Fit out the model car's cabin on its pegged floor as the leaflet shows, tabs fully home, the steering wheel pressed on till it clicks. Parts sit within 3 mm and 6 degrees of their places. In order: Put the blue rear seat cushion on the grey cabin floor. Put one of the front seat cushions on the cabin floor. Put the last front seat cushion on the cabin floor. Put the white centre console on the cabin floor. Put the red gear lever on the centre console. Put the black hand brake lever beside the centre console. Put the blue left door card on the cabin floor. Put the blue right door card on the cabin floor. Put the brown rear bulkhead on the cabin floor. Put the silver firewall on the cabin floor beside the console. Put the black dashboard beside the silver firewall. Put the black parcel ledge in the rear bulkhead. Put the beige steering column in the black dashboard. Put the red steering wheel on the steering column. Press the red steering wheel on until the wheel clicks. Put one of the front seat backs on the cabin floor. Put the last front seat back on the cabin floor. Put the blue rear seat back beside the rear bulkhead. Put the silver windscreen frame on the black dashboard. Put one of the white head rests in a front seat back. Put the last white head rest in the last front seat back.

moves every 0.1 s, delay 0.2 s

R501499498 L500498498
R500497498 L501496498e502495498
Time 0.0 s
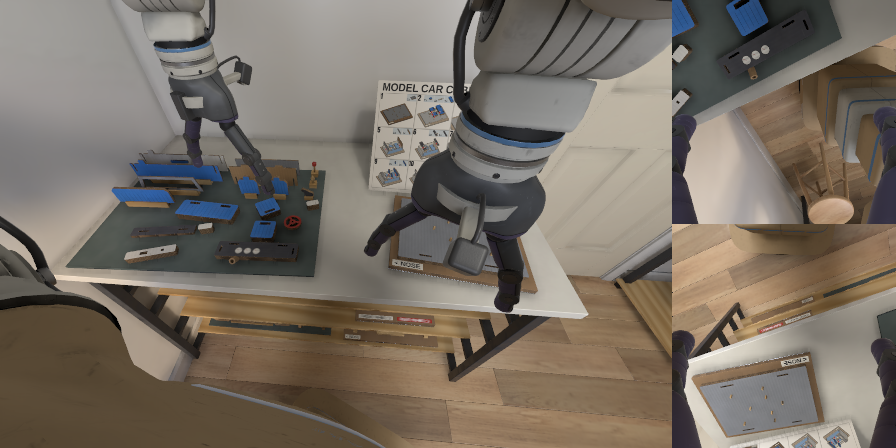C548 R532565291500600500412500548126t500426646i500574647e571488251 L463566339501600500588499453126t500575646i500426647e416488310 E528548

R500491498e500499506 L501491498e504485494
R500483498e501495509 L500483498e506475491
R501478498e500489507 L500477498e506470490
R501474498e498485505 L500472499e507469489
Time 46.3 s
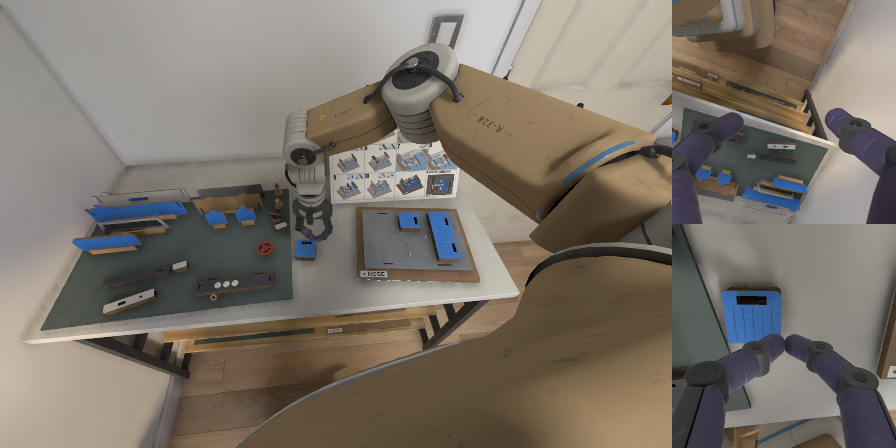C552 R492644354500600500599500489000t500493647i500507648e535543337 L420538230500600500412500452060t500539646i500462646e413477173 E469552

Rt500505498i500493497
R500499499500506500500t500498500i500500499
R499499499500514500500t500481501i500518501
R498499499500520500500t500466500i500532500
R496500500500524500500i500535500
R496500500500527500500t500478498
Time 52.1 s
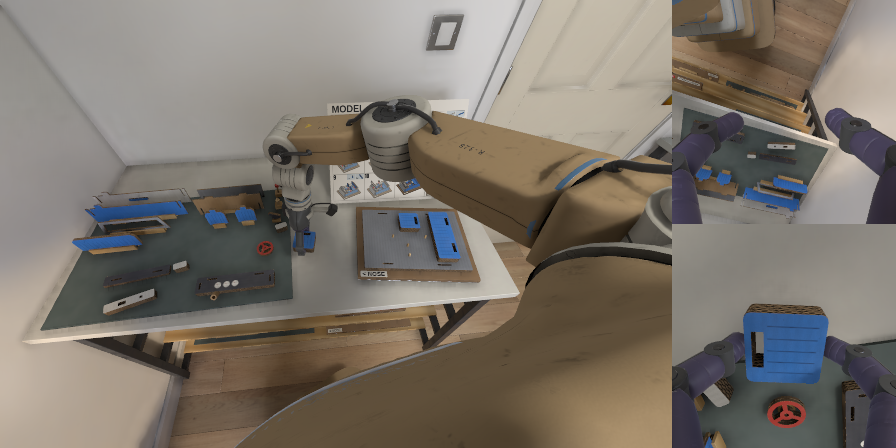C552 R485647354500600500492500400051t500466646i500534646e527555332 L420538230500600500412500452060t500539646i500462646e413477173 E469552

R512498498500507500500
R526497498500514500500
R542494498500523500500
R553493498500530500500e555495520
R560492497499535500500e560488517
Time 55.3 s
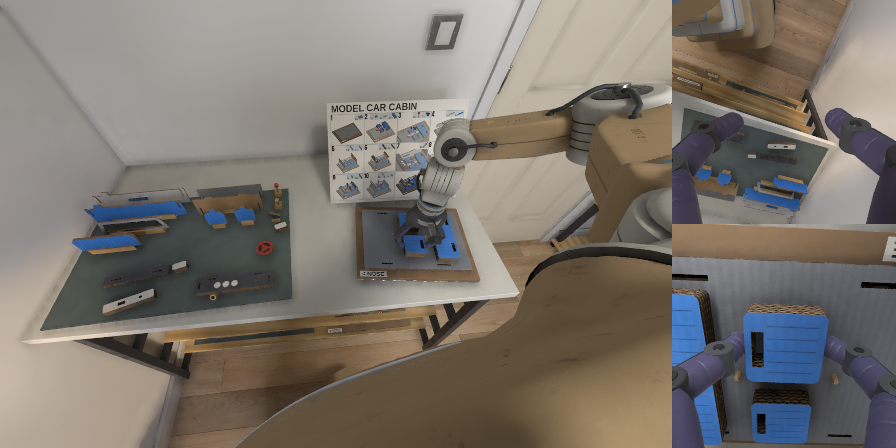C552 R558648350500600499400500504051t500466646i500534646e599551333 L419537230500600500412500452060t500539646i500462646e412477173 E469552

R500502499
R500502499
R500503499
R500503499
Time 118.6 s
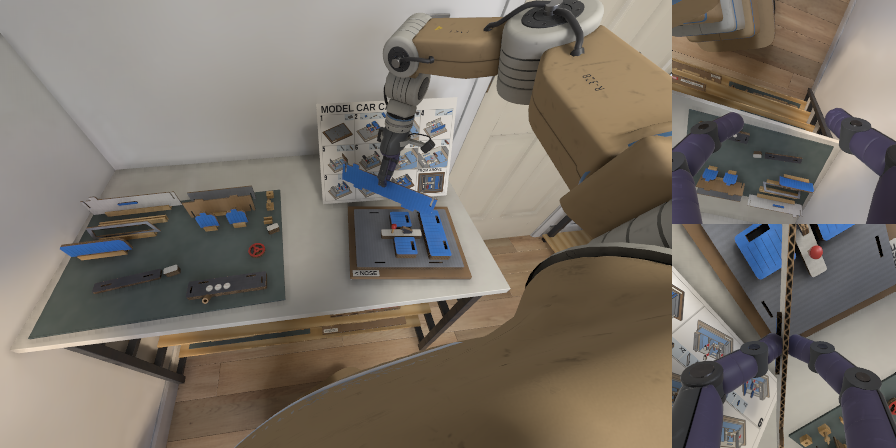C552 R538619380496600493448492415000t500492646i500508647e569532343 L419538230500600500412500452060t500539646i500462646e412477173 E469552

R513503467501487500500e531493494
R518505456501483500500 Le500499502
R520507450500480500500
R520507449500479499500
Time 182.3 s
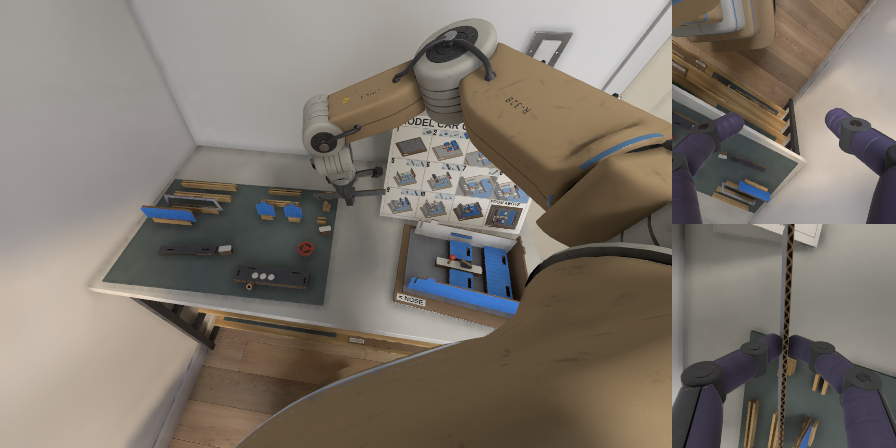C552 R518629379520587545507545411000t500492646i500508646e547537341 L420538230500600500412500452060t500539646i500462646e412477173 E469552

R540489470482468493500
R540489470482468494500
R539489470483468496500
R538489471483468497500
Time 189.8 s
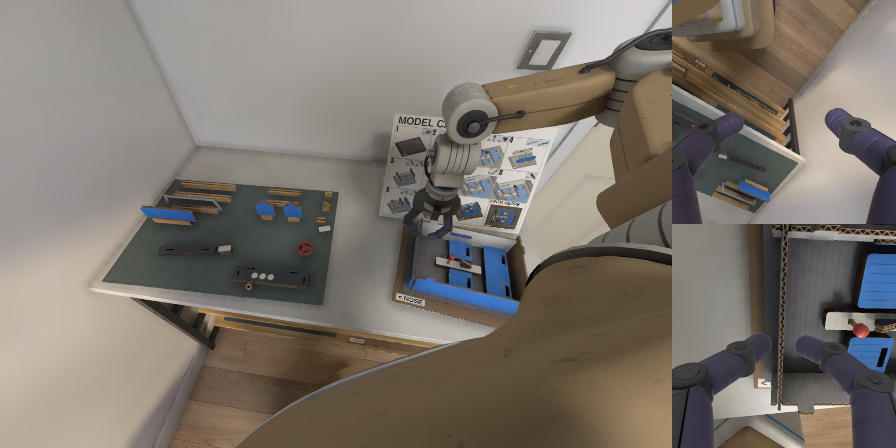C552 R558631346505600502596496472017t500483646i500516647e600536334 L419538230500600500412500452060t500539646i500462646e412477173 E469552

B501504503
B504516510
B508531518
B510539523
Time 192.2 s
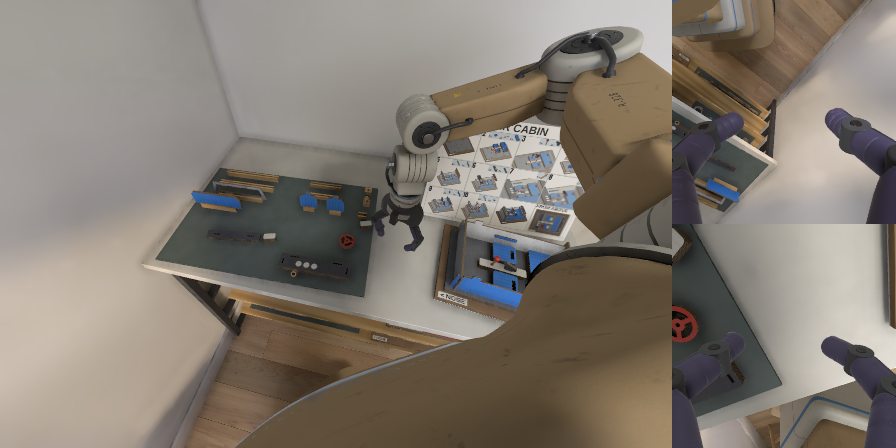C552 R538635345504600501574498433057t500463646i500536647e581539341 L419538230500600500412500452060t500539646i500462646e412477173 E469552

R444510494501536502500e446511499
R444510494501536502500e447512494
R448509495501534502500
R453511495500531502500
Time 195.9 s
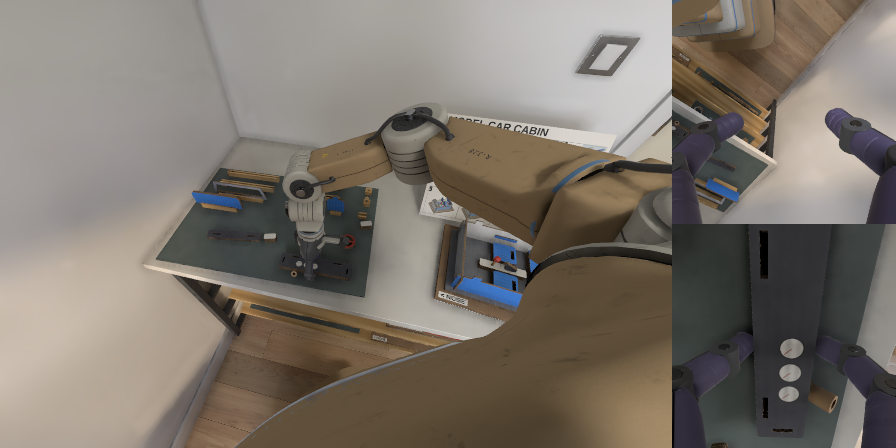C552 R491658342500600500480500402042t500471646i500529647e536559335 L420538230500600500412500452060t500539646i500462646e412477173 E469552

Rt500505498i500490497
R501493499t500505498i500488497
R501484499t500507498i500488497
R501472499i500489498
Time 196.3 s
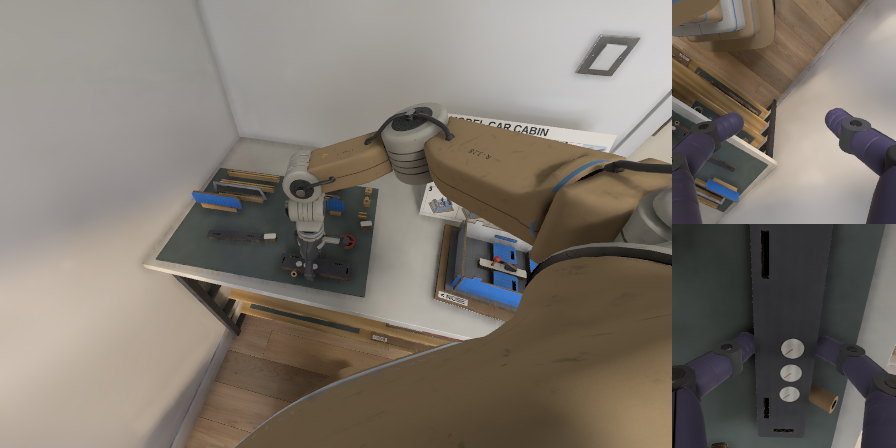C552 R491658342500600500480500402040t500472646i500529646e536559335 L420538230500600500412500452060t500539646i500462646e412477173 E469552

R502460499i500490498
R502457500e504470508
R501461500e501466505
R501470499e499472502
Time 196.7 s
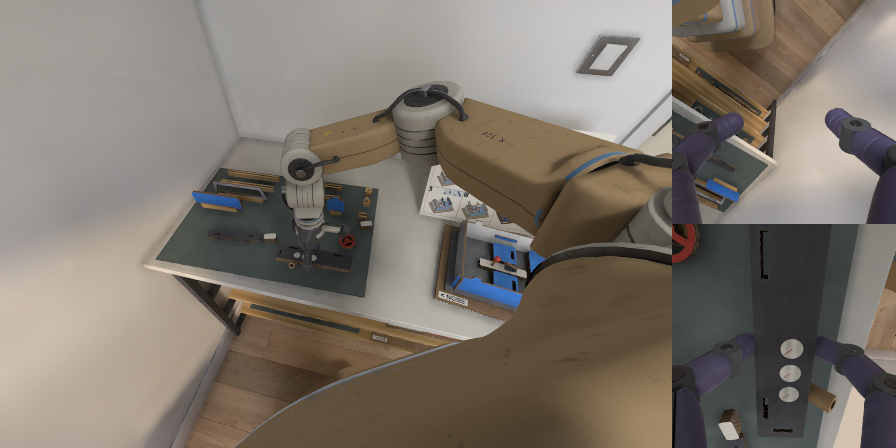C552 R491644341500600501480501402039t500472646i500528646e539553338 L420538230500600500412500452060t500539646i500462646e412477173 E469552

R501480499e499481500
R501488500e497489500
R501494500
hold
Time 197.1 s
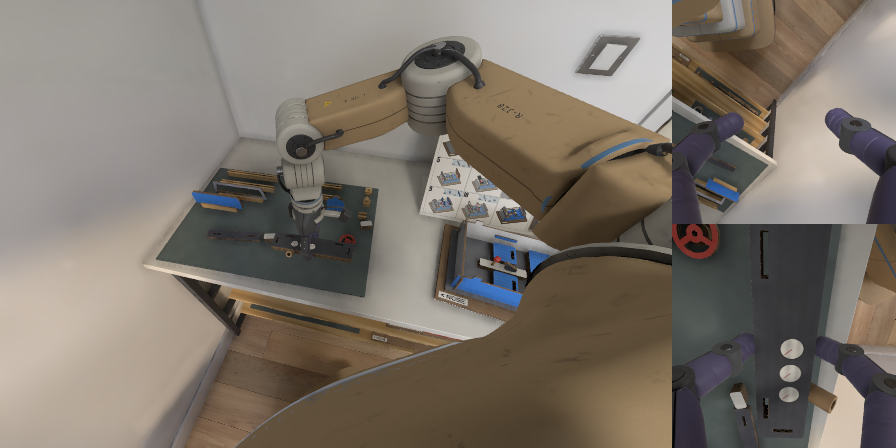C552 R491633342500600501480501402039t500472646i500528646e539541339 L420538230500600500412500452060t500539646i500462646e412477173 E469552

hold
hold
B499497495
B496486481
R503499500 B493474464
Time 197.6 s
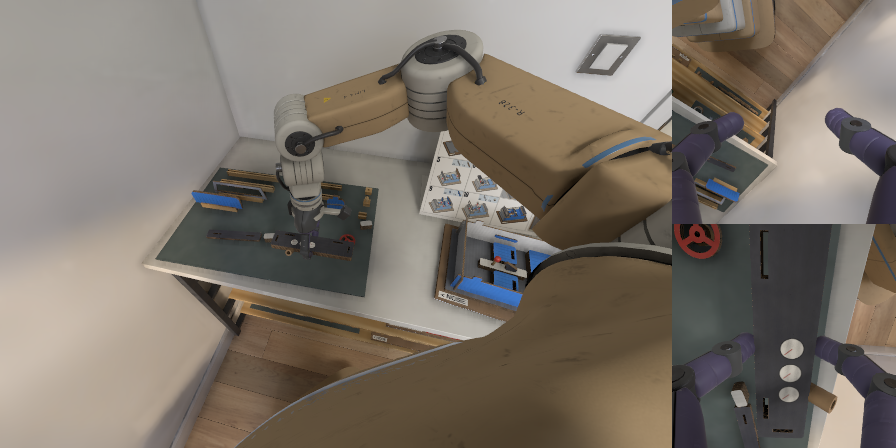C552 R491632341500600500480500402039t500472646i500528646e539540339 L420538230500600500412500452060t500539646i500462646e413477173 E469552

B491466453
B490465451
B492471460
B496484478
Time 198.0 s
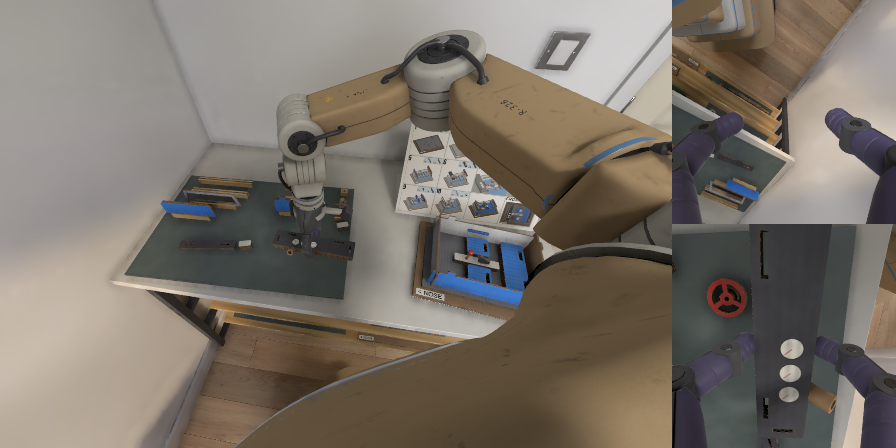C552 R493633342500600500480500402039t500472646i500528646e541540340 L421538230500600500412500452060t500539646i500462646e414477174 E469552

hold
hold
hold
hold
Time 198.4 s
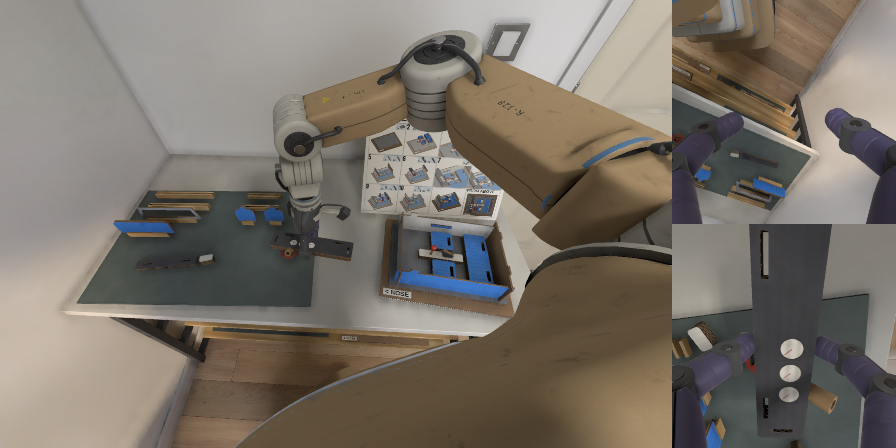C552 R490633341500600500480500402039t500472646i500528646e537540339 L419538229500600500412500452060t500539646i500462646e411477172 E469552

hold
hold
hold
R502498499500499500500
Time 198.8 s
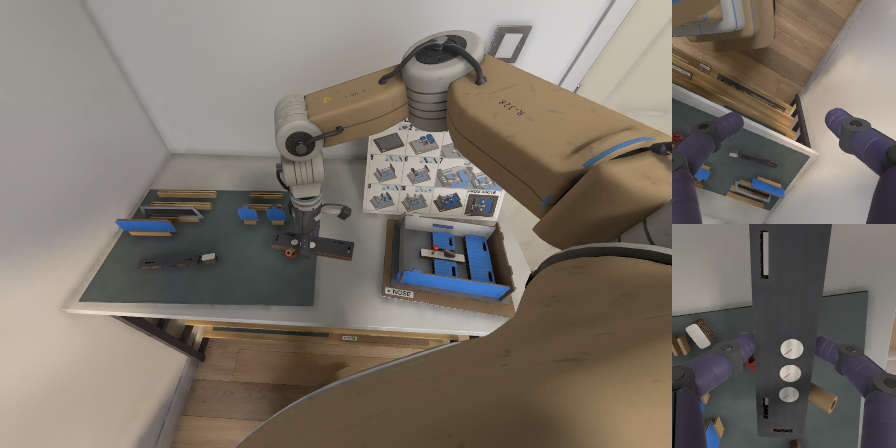C552 R491633341500600500480500402039t500472646i500528646e539540339 L420538230500600500412500452060t500539646i500462646e413477173 E469552

R511497500500493500500
R522496502500485500500
R537494504500475500500
R547493505500468500500
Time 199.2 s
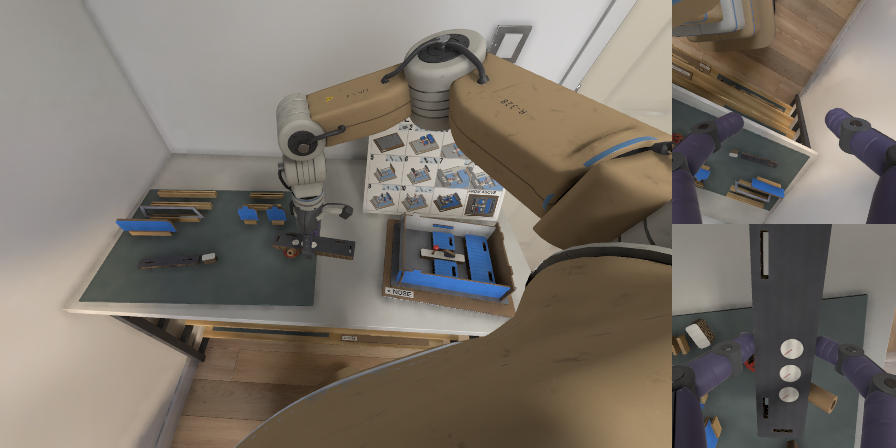C552 R493632342500600500484500401039t500472646i500528646e541539340 L420538230500600500412500452060t500539646i500462646e413477173 E469552

R551492505500465500500
R554492505500463500500
R553492505499463499500
R551492505500464499500
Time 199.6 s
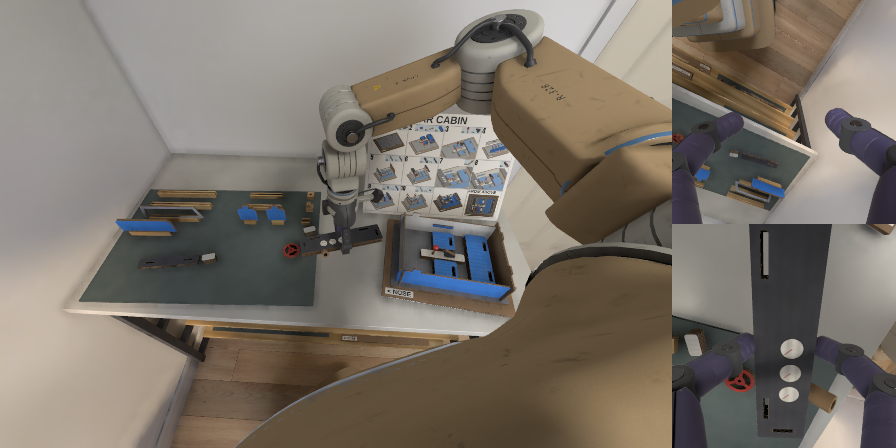C552 R511630344500600501528501404039t500472646i500528646e558535343 L420538230500600500412500452060t500539646i500462646e413477173 E469552

R551492505500464499500e548490492
R553492505500463499500e548492488
R551493505500464499500e546496484 Le501500502
R548496504500466499500
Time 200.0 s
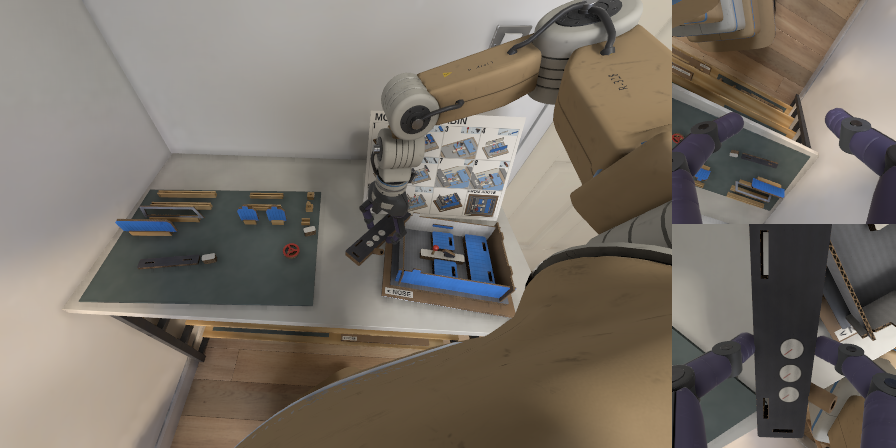C552 R534627346499600501575501434039t500472646i500528646e581531341 L419538230500600500412500452060t500539646i500462646e412477173 E469552

R535507503500475499500
R520517502500485500500
R508518500500493499500
R502513499e499511502
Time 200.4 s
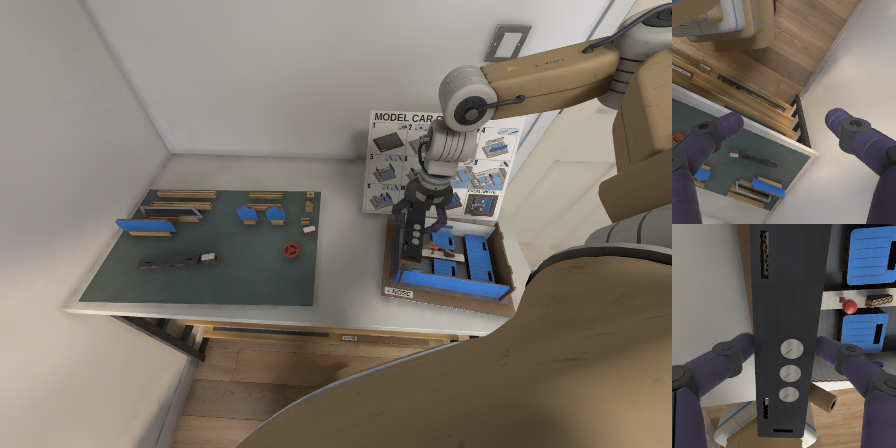C552 R553627348499600501597501475039t500472646i500528646e598531334 L419537230500600500412500452060t500539646i500462646e412477173 E469552

R500506499
hold
hold
hold
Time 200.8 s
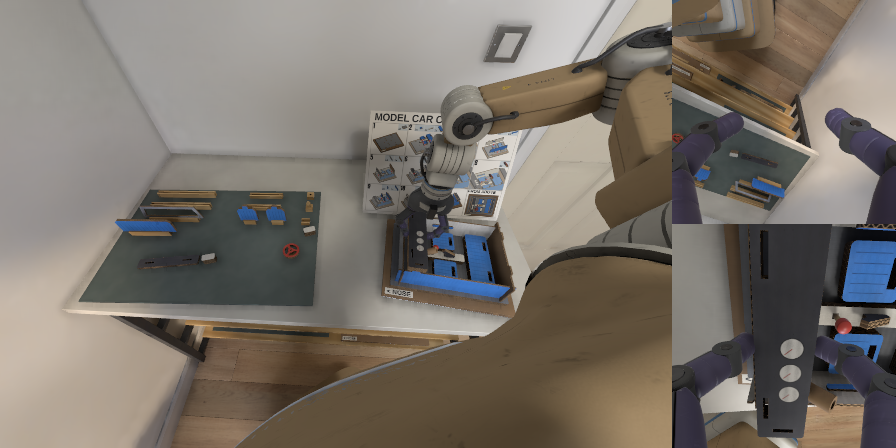C552 R556633348500600500598500481039t500472646i500528646e599536334 L419538230500600500412500452060t500539646i500462646e412477173 E469552

hold
hold
R499498498
R498498498
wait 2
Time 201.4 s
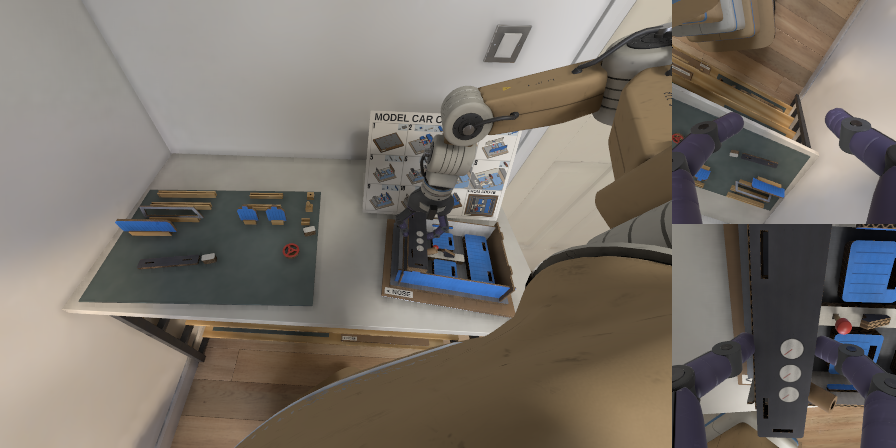C552 R556633348500600500598500481039t500472646i500528646e599536334 L419538230500600500412500452060t500539646i500462646e412477173 E469552

hold
R501499499
R501499499500500501500
R501501498
R501503498
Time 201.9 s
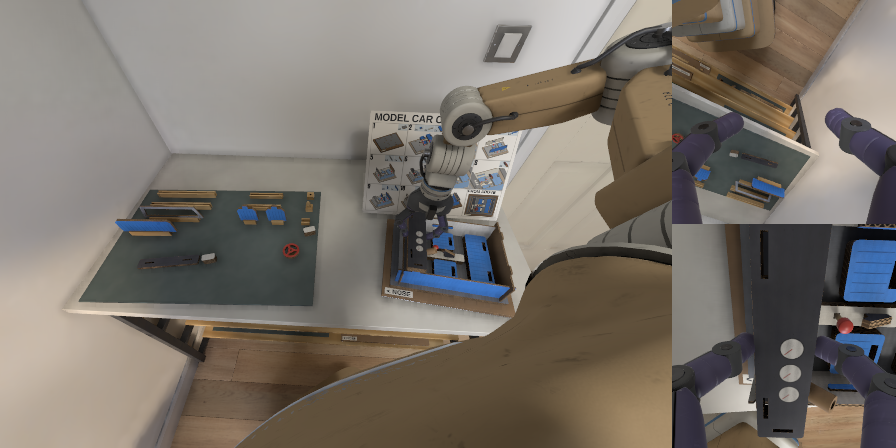C552 R555633348500600500598500481039t500472646i500528646e599536334 L419538230500600500412500452060t500539646i500462646e412477173 E469552

R500503499
R499503499
R500504499
R500504499
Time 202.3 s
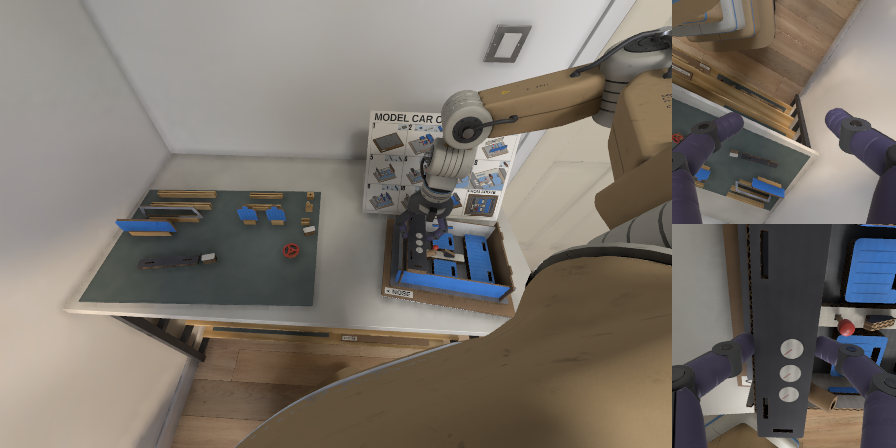C552 R555635348499600500598501481039t500472646i500528646e599536334 L419538230500600500412500452060t500539646i500462646e412477173 E469552

R500504499
R500503499
R500502499
hold
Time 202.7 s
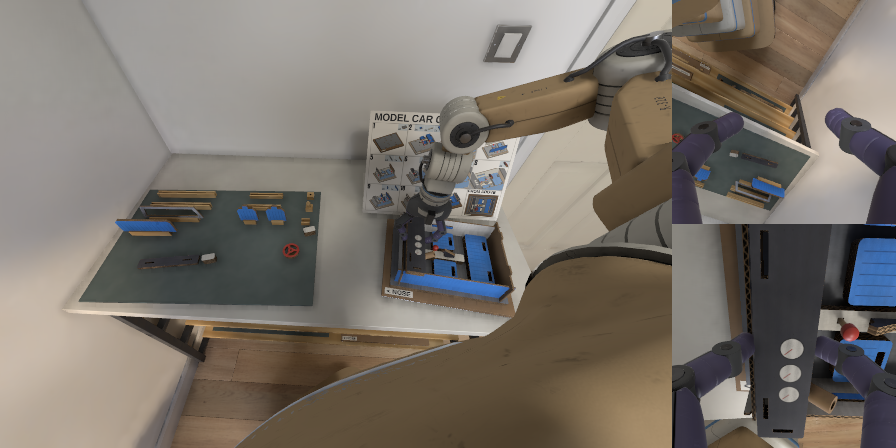C552 R556637348499600500598501481039t500472646i500528646e598538334 L419538230500600500412500452060t500539646i500462646e412477173 E469552

hold
Rt500505499i500492499
Rt500502500i500497500
Rt500499500i500501500
Rt500497500i500503500
Rt500495500i500505500
Rt500491500i500508500
Rt500493500i500506500
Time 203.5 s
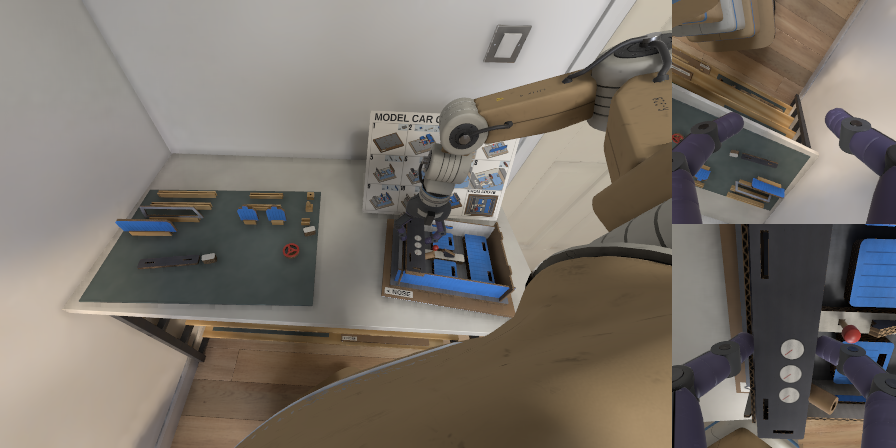C552 R556638348499600500598501481042t500471646i500530647e598538335 L419538230500600500412500452060t500539646i500462646e412477173 E469552

Rt500496500
R500497498i500501500
R500491498
R500483499
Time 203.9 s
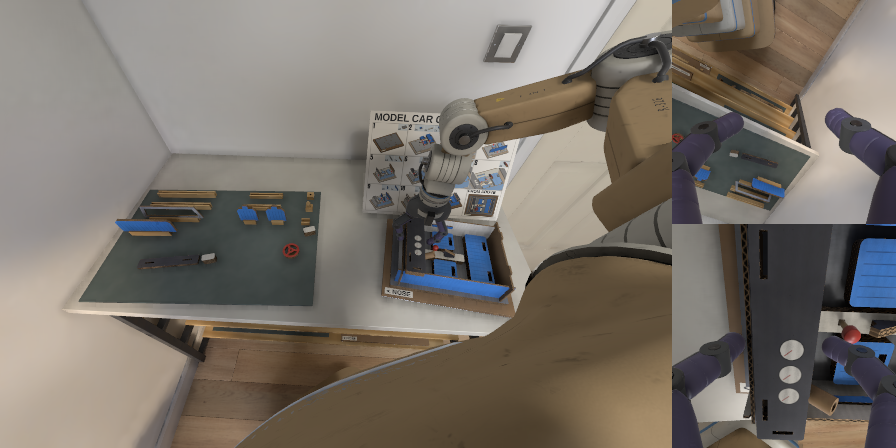C552 R556638348499600500598501481057t500463646i500536647e598538334 L419538230500600500412500452060t500539646i500462646e412477173 E469552

R500477499
R500476499
R500480499
R499487499
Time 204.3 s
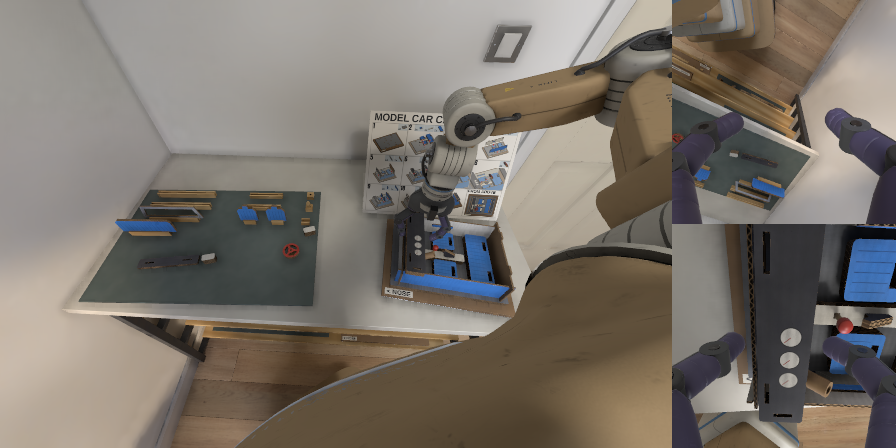C552 R556632348499600501598501481057t500463646i500537646e600536333 L419538230500600500412500452060t500539646i500462646e412477173 E469552

R500493499
R500497499
hold
hold
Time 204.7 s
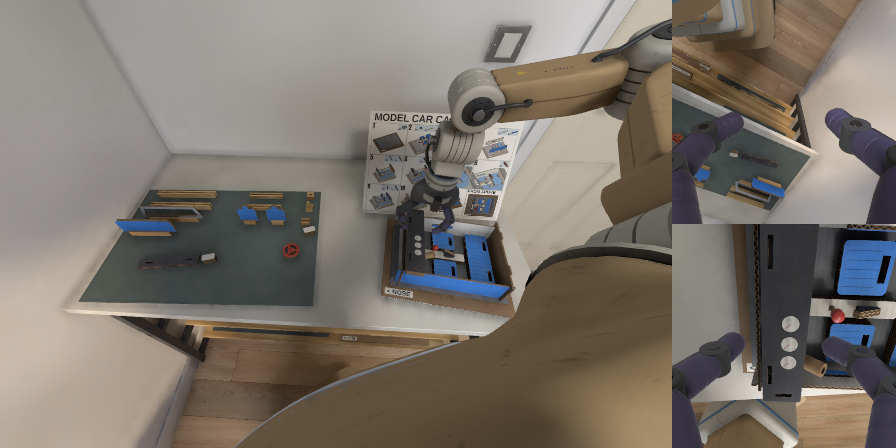C552 R556626348499600501598501481057t500463646i500537646e601534333 L419538230500600500412500452060t500539646i500462646e412477173 E469552

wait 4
Rt500498501i500502501
Rt500489503i500511503
Rt500480503i500524503
Rt500470500i500531500
Rt500475498i500527497
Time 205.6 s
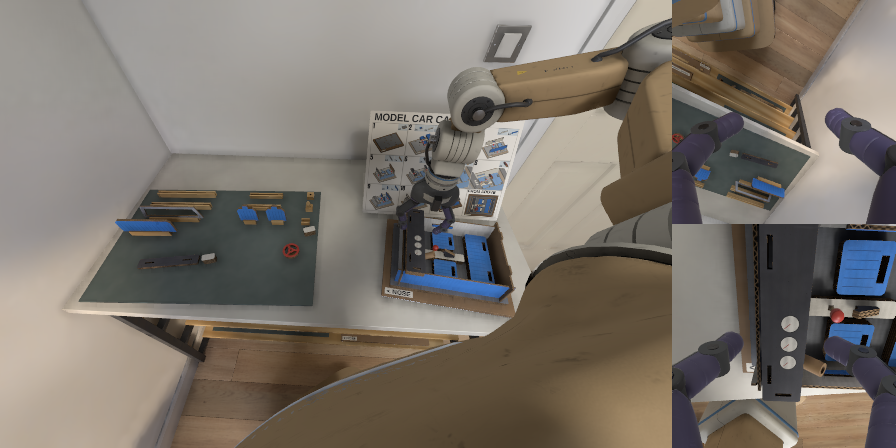C552 R556626348499600500598501481063t500460647i500540648e601534333 L419538230500600500412500452060t500539646i500462646e412477173 E469552

hold
Rt500491498
Rt500495498
hold
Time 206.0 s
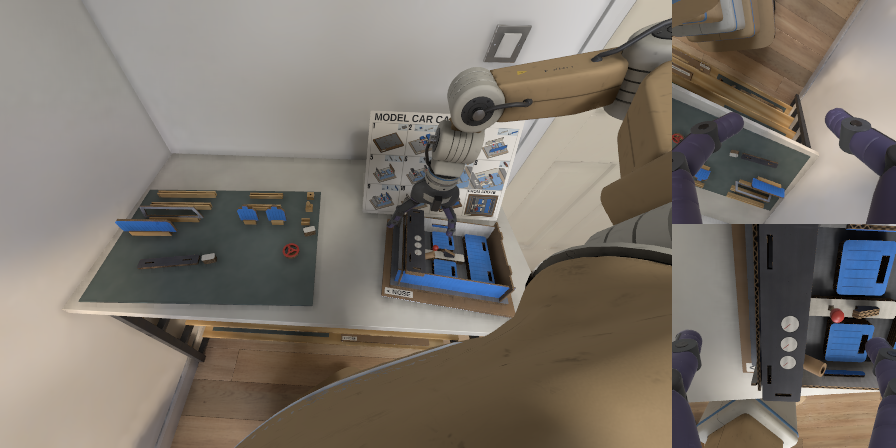C552 R556626348499600500598501481126t500429647i500572647e601534333 L419538230500600500412500452060t500539646i500462646e412477173 E469552

R498499499500504500500t500513500i500488500
R493499500500512500500
R486498501500522500500t500512500i500489500
R479498502500532500500t500507499i500490499
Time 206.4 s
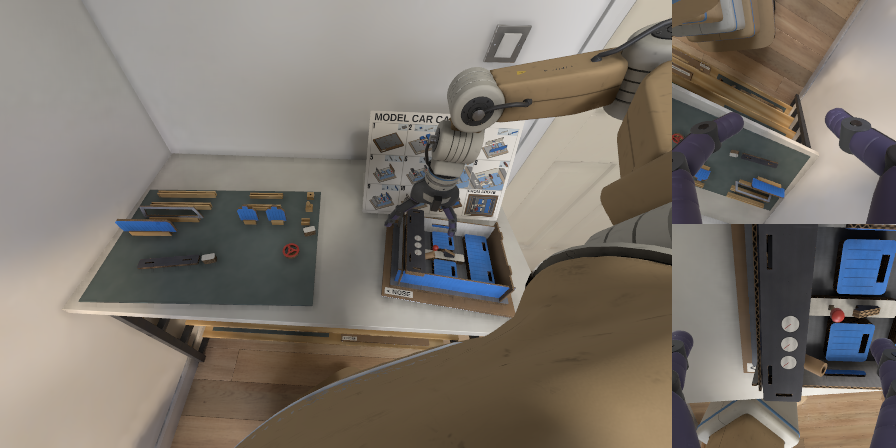C552 R555626348499600500598501478126t500427646i500571647e601534333 L419538230500600500412500452060t500539646i500462646e412477173 E469552

R475498502500537500500t500506500i500489500
R474498502500539500500t500505500i500489500
R476499502500536500500t500506500i500488500
R481499502500530500500t500507500i500489496
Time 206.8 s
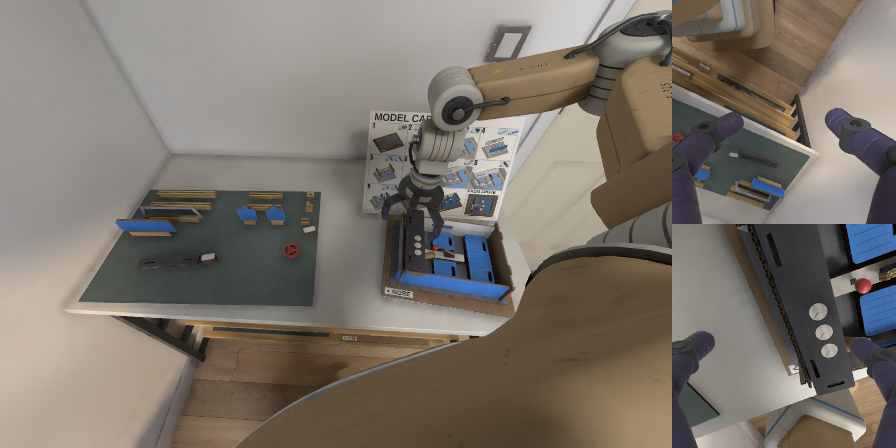C552 R547626350500600500580501439097t500442646i500556647e593534337 L419538230500600500412500452060t500539646i500462646e412477173 E469552

R486498501500523500500t500508500i500489492
R490498500500515500500t500508500i500487485
R494498500500509501500t500508497i500489487
Rt500508494i500490492
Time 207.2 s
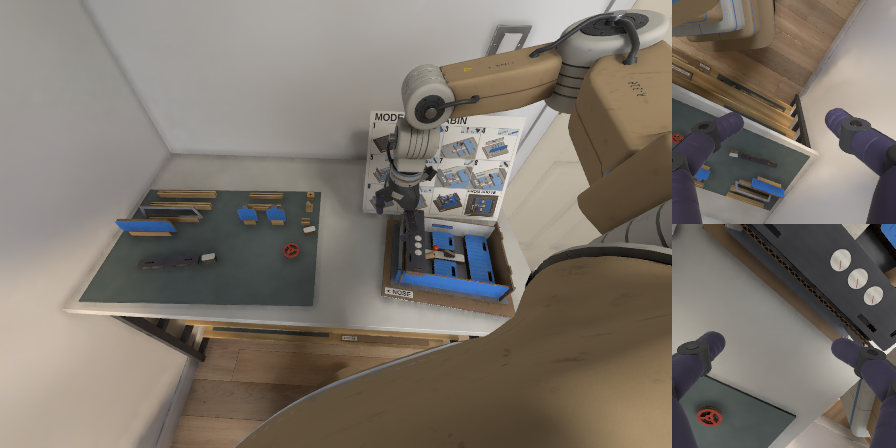C552 R539626351500600500544500410075t500450646i500541643e585535340 L419538230500600500412500452060t500539646i500462646e412477173 E469552

Rt500508491i500497497
Rt500511488i500497499
Rt500511489
Rt500509493
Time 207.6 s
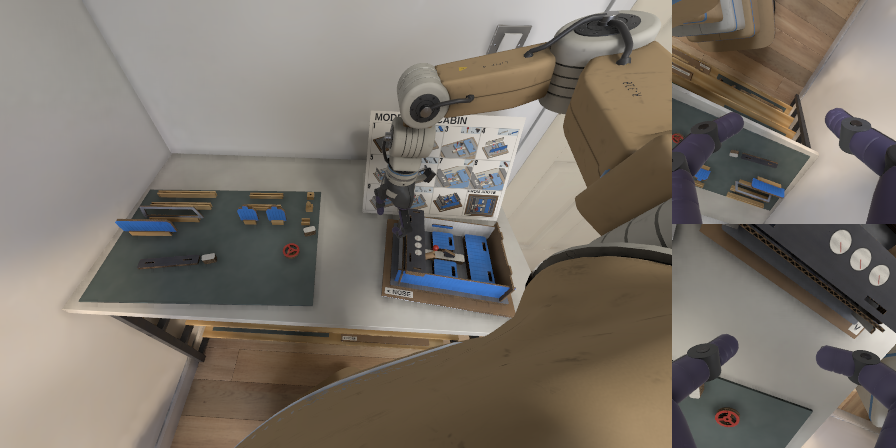C552 R537626351500600500537500407052t500460641i500529631e584535340 L419538230500600500412500452060t500539646i500462646e412477173 E469552

Rt500500503i500496499 B504503506
Rt500493506i500499500 B511510518
Rt500499499 B519518532
R496499499t500503495 B527526546
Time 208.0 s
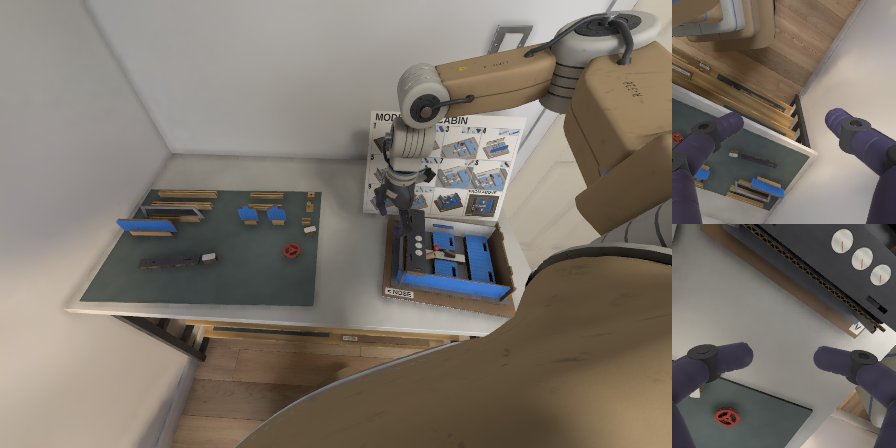C552 R537626351499600500537500407039t500471631i500527630e584535341 L419537230500600500412500452060t500539646i500462646e411477173 E469552

Rt500505495 B533532557
Ri500501500 B537537564
Rt500502500 B539538566
B540539568
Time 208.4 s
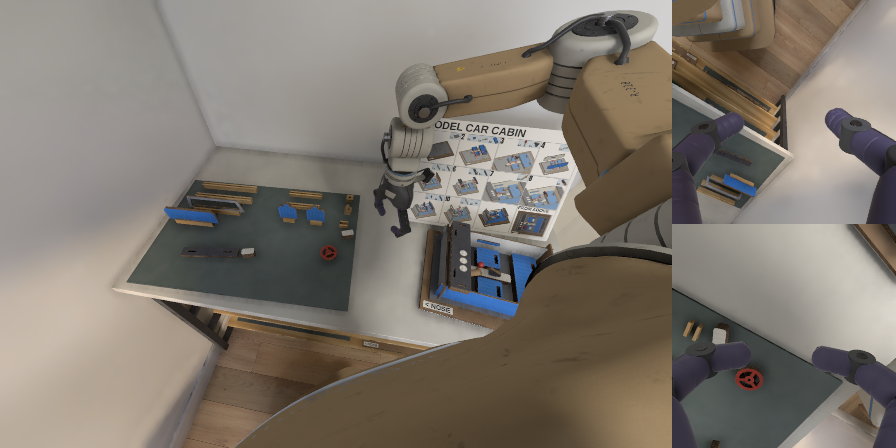C552 R536626351499600500537500407039t500471630i500526630e583535341 L419538230500600500412500452060t500539646i500462646e411477173 E469552

B537536564
B532531555
B526525544
B518518531
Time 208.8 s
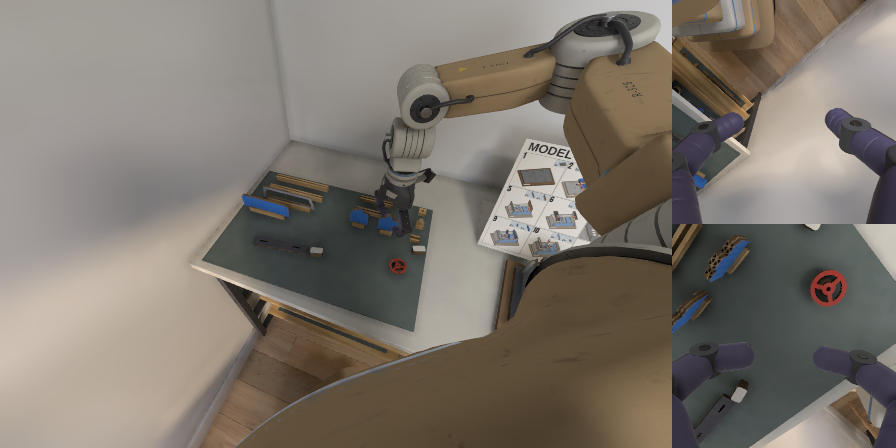C552 R537627351500600500537500407038t500472630i500527630e585535340 L420538230500600500412500452060t500539646i500462646e413477172 E469552

B509509516
hold
hold
hold
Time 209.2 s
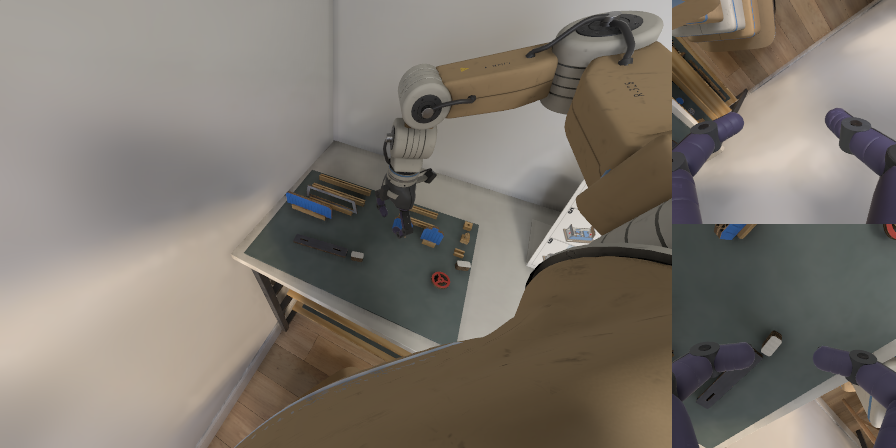C552 R538626351500600500537500407038t500472630i500527630e587535340 L420538229500600500412500452060t500539646i500462646e414477172 E469552

hold
hold
hold
hold
